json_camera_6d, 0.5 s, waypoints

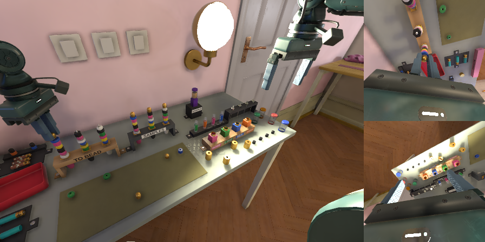R 303 -115 456, 0 81 59, -96 18 -24, 110. L -373 36 432, 0 80 59, 2 59 -80, 15. Base. Camera 1208, 0 -81 -59
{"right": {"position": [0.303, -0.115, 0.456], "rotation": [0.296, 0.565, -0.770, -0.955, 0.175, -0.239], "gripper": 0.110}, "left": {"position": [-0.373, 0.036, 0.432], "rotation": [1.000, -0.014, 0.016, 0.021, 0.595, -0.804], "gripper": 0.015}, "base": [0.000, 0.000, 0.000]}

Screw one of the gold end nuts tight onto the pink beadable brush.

{"right": {"position": [0.303, -0.115, 0.456], "rotation": [0.296, 0.564, -0.771, -0.955, 0.175, -0.239], "gripper": 0.110}, "left": {"position": [-0.373, 0.040, 0.433], "rotation": [0.435, 0.538, -0.722, -0.900, 0.261, -0.348], "gripper": 0.000}, "base": [0.000, 0.000, 0.000]}
